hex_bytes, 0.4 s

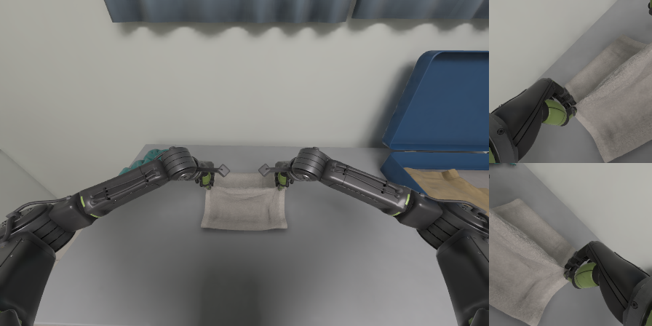R 124 480 408, -1 100 -1, -11 1 99, 1, tips 16 42 123, 20 58 126, 4 57 125, -13 50 122, -28 53 109. L -125 479 408, 0 100 -1, -14 -1 -99, 0, tips 16 -44 122, 20 -58 126, 4 -56 125, -12 -51 122, -27 -53 109. Base. Head 0 42. Camera 1342, 0 67 74, 100 0 0

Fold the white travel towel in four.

7BEA799347F481681AFFF8008008008008008008008008008008008008008008007A758D942800800800FE9800800800800800800800800800800800800800800800800800800800800
